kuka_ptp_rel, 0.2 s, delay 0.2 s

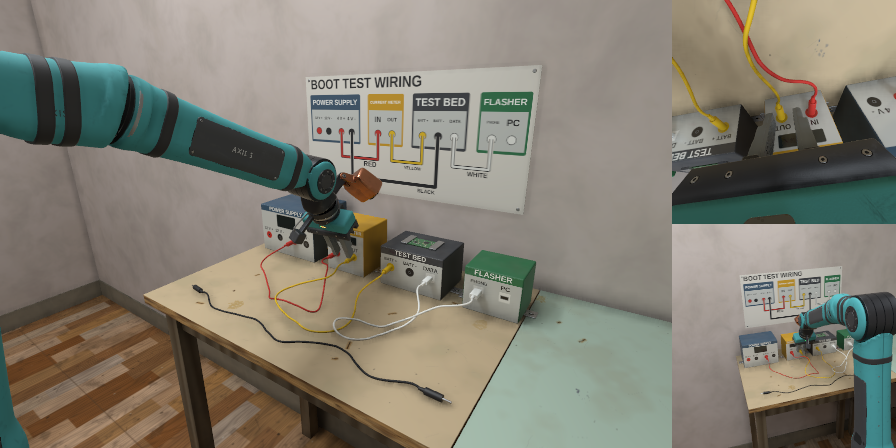R joints 4 2 111 5 37 -9, 760 -38 77, 49 1 -87, -3 100 0, 25. Camera 56 -534 439, 76 56 -33, 58 -81 -3

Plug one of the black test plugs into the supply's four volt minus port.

PTP_REL {A1 -1.37, A2 -1.79, A3 1.86, A4 4.13, A5 1.61, A6 -8.86}
